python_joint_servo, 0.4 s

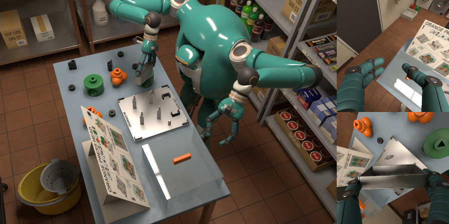R joints 90 48 -50 129 -94 98 69, 360 -45 233, 32 18 -93, -81 -45 -36, 126, tips 0 -74 145, 12 70 146, -12 70 146. L joints 76 119 -46 112 -86 71 -49, 425 503 379, 64 20 -74, 31 -95 1, 39, tips 0 29 146, 12 -27 147, -12 -27 147. Torso joints 487. Base. Camera 978 906 1376, -38 -47 -79, -80 60 3
right.servo_j([1.573, 0.844, -0.871, 2.247, -1.641, 1.703, 1.196])
right.gripper.move(0.126)
right.move_thumb(0.000, -0.074, 0.145)
right.move_index(0.012, 0.070, 0.146)
right.move_middle(-0.012, 0.070, 0.146)
left.servo_j([1.318, 2.074, -0.796, 1.952, -1.507, 1.243, -0.859])
left.gripper.move(0.039)
left.move_thumb(0.000, 0.029, 0.146)
left.move_index(0.012, -0.027, 0.147)
left.move_middle(-0.012, -0.027, 0.147)
torso.move(0.487)
base.move(0.000, 0.000, 0.000)

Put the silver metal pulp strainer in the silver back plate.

right.servo_j([1.685, 0.589, -0.943, 2.104, -1.546, 1.722, 0.829])
right.gripper.move(0.112)
right.move_thumb(0.000, -0.051, 0.151)
right.move_index(0.012, 0.050, 0.150)
right.move_middle(-0.012, 0.049, 0.150)
left.servo_j([1.318, 2.075, -0.797, 1.952, -1.505, 1.241, -0.860])
left.gripper.move(0.040)
left.move_index(0.012, -0.028, 0.147)
left.move_middle(-0.012, -0.028, 0.147)
